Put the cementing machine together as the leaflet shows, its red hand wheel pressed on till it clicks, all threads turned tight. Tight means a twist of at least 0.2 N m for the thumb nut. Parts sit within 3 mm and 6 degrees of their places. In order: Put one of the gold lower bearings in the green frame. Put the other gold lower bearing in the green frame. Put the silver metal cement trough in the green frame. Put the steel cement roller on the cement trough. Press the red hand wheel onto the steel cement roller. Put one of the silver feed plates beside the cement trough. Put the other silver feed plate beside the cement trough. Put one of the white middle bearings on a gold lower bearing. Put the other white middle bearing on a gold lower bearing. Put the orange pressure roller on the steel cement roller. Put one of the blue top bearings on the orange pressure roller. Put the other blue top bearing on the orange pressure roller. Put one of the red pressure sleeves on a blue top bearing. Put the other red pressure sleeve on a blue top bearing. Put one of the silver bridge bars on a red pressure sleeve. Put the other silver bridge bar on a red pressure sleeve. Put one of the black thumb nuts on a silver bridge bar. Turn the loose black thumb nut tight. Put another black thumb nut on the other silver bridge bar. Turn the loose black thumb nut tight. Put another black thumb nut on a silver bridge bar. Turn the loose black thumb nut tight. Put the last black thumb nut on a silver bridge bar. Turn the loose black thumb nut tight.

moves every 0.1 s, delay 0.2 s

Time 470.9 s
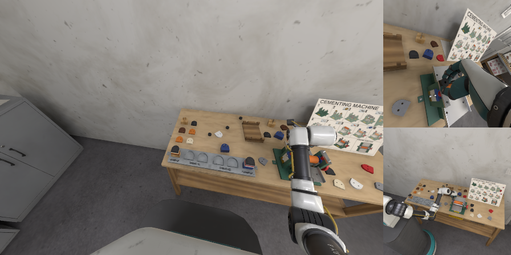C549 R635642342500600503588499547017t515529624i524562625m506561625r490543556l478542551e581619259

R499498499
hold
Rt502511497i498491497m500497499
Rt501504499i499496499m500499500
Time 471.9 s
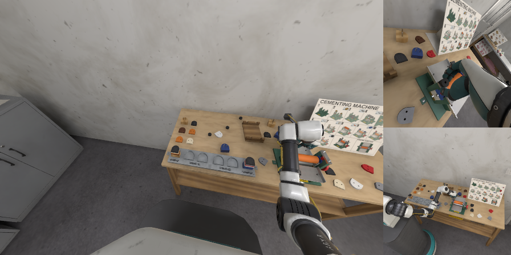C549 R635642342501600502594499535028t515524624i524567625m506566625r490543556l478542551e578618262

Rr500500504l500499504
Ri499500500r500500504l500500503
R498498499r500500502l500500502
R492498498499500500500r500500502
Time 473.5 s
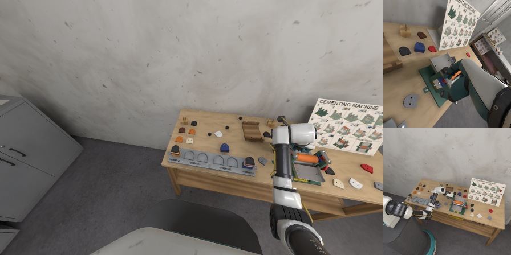C549 R625642338501600500594499534031t515521624i523565625m505568624r490540566l479539560e572622261

R506502521m502509502
R511503511i500505501m502511503
R512502500i500502500m501512503
R513500489m501510503
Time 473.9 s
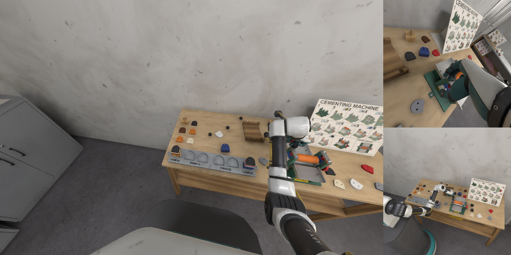C549 R627642346500600500594500535033t515521624i524571626m507568624r490540566l479539560e572619267

R512498481m500507501
R510499475m499503501
R506498474m498497499
R502499477m498494499
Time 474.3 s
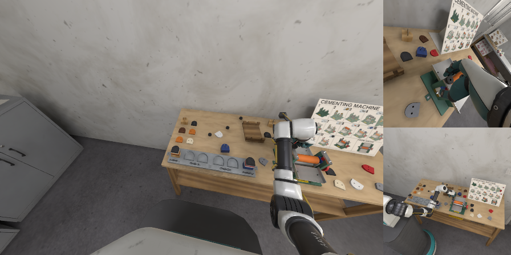C549 R631642341500600501593500536042t515521624i525575626m508581627r490540566l479539560e575620261

R497499481i498492499m499494499
R490499489i498489499m500495499
R484498498i498489498
R481499508i499489498
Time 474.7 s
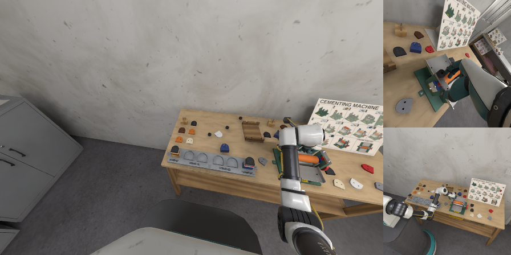C549 R631642334500600501594499535040t515521624i524577626m506574626r490540566l479539560e577622256

R481499516
R486498523i501496500
R493499525i501502501
R499499525i501505501
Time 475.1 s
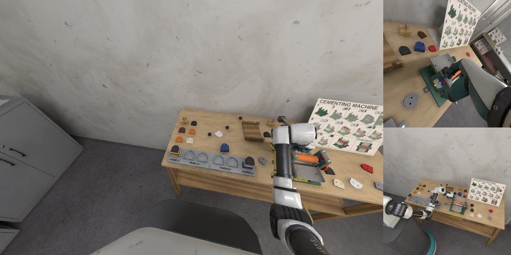C549 R625642338500600500594500534032t515521624i523566624m505569624r490540566l479539560e572622261

R506502521i501505501m502509503
R511502511m501510504
R512502501m501511504
R513501489m500510503
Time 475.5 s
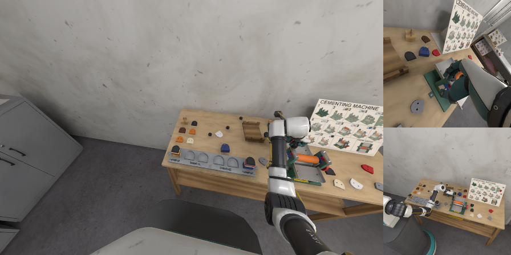C549 R627642346500600500594500535034t515521624i524571625m507568624r490540566l479539560e572619267

R512499481
R510499475
R506498474m498497499
R502498477m498494498
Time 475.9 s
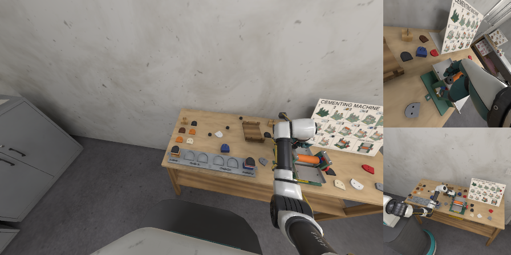C549 R631642341500600501593500536041t515521624i524574626m508581627r490540566l479539560e575620261

R497499480i498492499m499494498
R490499489i498489499
R484499497i498489498
R481499507i499490498
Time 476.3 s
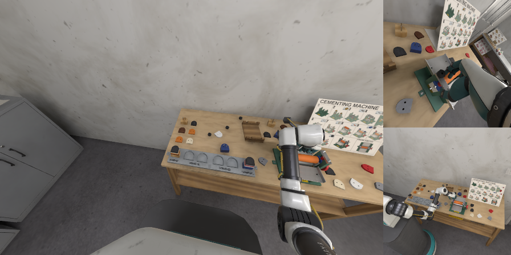C549 R631642334500600501594499535040t515521624i524577626m506574625r490540566l479539560e577622256

R481499516i500490498
R485499524
R493500525i502501501
R500500524i501505501
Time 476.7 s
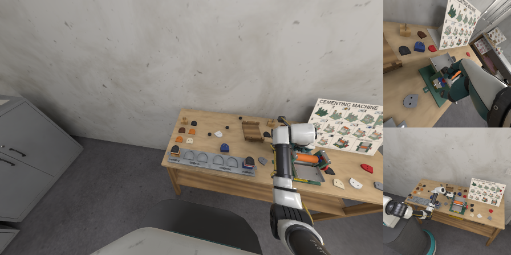C549 R625642339501600500594500534032t515521624i522566624m504569624r490540566l479539560e572622261

R507501520i501506501m502508503
R511502511i500505501m502510504
R512502501m502511504
R512501489m501511503
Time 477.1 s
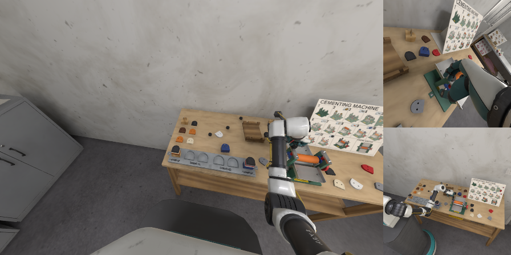C549 R627642346500600500594500535033t515521624i524571625m506567624r490540566l479539560e572619267

R512499481
R510499475
R508499474m498497500
R507499488m498494499
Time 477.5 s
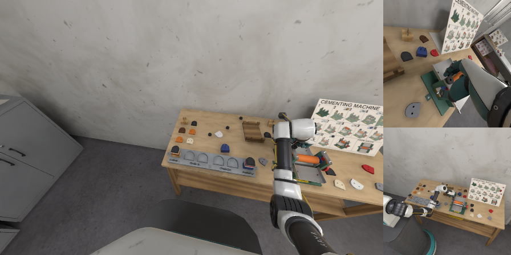C549 R631643341500600501593500536041t515521624i524574626m508581627r490540566l479539560e575620261

R508500505499500500500i498492499m499494499
R506500513499483500500i498491499
R503500509500461500500i499494499m500497499
R502499501500445499500i500499500
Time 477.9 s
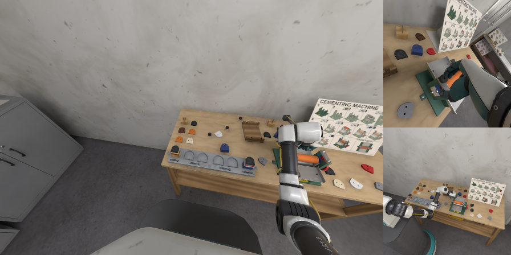C549 R634643341500600500591500541037t515521624i523572625m506574626r490540566l479539560e578619261

R501497498501440500500i501502500
R500497498500441500500
R499497499501443500500
R498497500501446500500
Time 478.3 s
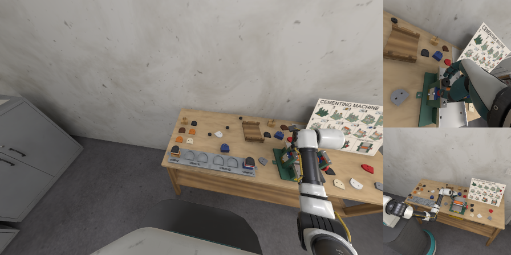C549 R634644342500600499540501592036t515521624i524572625m507573625r490540566l479539560e592615250

R498497500501448500500
R499497500500450501500
R500497499500453501500
R499497499500456501500
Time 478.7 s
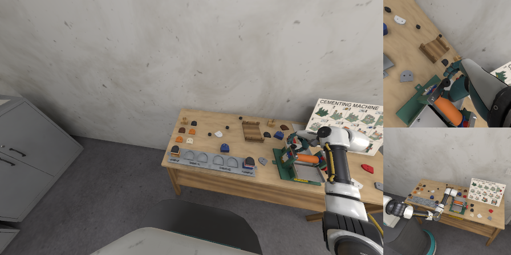C549 R634644342501600499472501596036t515521624i524572625m507573625r490540566l479539560e600606253

R498497499501462500500
R497496499501476500500
hold
hold
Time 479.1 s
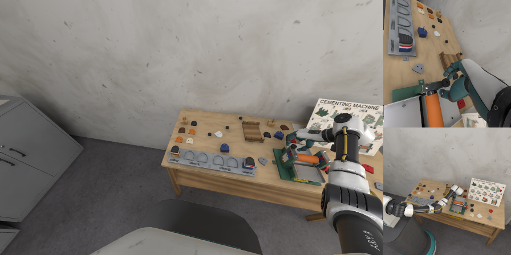C549 R634643342500600501430500571036t515521624i524572625m507573625r490540566l479539560e600596267

R499498498
Rt500502500i500499500m500498500
Rt500511500i500489500m500488500
Rm500489500
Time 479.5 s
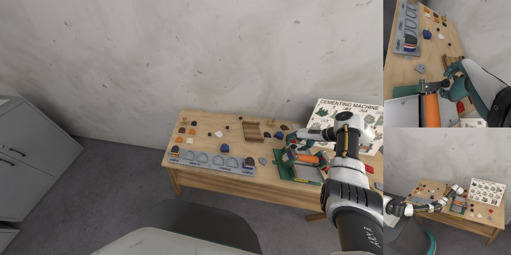C549 R634643342500600500429500570036t515522624i524572625m506572625r490540566l479539560e600595268

R498499499t501505499i499498500m500498499
Rt501513496i499496498m499495497r500500497l500500498
R499499499500511500500t502522492i498493497m499491495
R499498500500525500500t502523492i499490497m499490496r500500497l501500497
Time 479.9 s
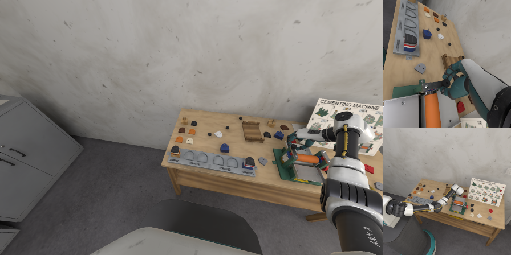C549 R634644342500600500429500570021t515529624i523565625m506565625r490540566l479539559e600596268

R498498500500537500500t502523492m500489496r500500497l501501497
R497497500501540500500i499491498r500500497
R498497500501541500500t502519494i499493499m500490497r500500497l500500498
R498498501501541500500t502516495i499495499m499491497r500500497l500500498
